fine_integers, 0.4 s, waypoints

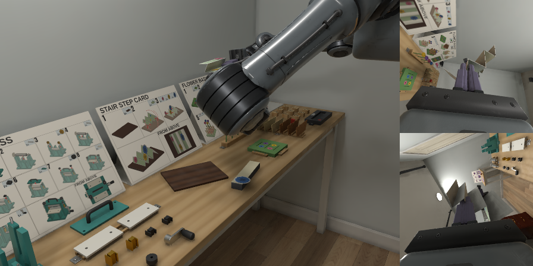R 530 -33 1190, -9 100 0, -13 -2 -99, 0. L 481 77 1150, 76 -65 2, -2 0 100, 6. Base. Camera -124 979 1396, 57 -74 -35, -80 -60 -3
52981,-3297,119027,-15772,319,1778,0,48138,7655,114970,14554,6547,6873,580,0,0,0

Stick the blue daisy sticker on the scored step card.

52980,-3304,119037,-15767,321,1773,0,48127,7663,114979,14575,6548,6878,0,7,11,0
